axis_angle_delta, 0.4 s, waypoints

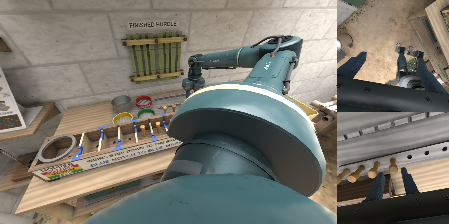R 255 -638 127, -1 1 -100, -67 -74 1, 36. L 347 316 466, 0 0 -100, 0 -100 0, 110. Base. Head -59 42. Camera 72 -72 542, 38 -64 -67, -86 -51 0

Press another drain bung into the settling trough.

right position: 0.0 -0.1 -0.4; rotation: -0.96 -0.27 0.03 0.6
left position: 0.0 0.0 0.0
base: 0.0 0.0 0.0
